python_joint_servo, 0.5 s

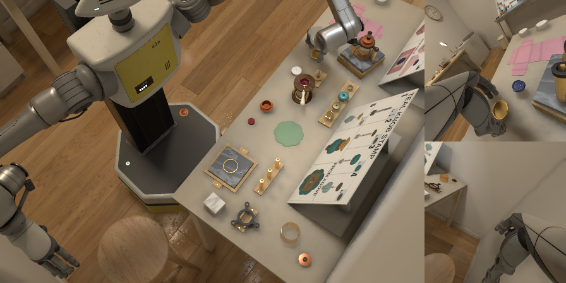R joints -29 78 61 130 89 -87 24, 385 -553 243, 0 0 -100, 100 0 0, 104, tips 9 -10 133, 25 112 135, 7 113 135, -11 113 131. L joints 92 91 -117 100 -87 94 -16, 406 541 30, 0 0 -100, 80 -60 0, 62, tips 12 -12 134, 26 -90 135, 6 -90 135, -11 -44 71. Torso joints 607. Base. Camera 888 -371 1301, -36 26 -89, 71 70 -8
right.servo_j([-0.510, 1.356, 1.072, 2.276, 1.560, -1.523, 0.416])
right.gripper.move(0.104)
right.move_thumb(0.009, -0.010, 0.133)
right.move_index(0.025, 0.112, 0.135)
right.move_middle(0.007, 0.113, 0.135)
right.move_ring(-0.011, 0.113, 0.131)
left.servo_j([1.600, 1.588, -2.042, 1.737, -1.523, 1.637, -0.280])
left.gripper.move(0.062)
left.move_thumb(0.012, -0.012, 0.134)
left.move_index(0.026, -0.090, 0.135)
left.move_middle(0.006, -0.090, 0.135)
left.move_ring(-0.011, -0.044, 0.071)
torso.move(0.607)
base.move(0.000, 0.000, 0.000)

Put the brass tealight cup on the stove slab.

left.servo_j([1.576, 1.577, -2.044, 1.732, -1.528, 1.610, -0.273])
left.gripper.move(0.052)
left.move_thumb(0.013, -0.018, 0.134)
left.move_index(0.026, -0.085, 0.135)
left.move_middle(0.006, -0.087, 0.135)
left.move_ring(-0.010, -0.044, 0.071)
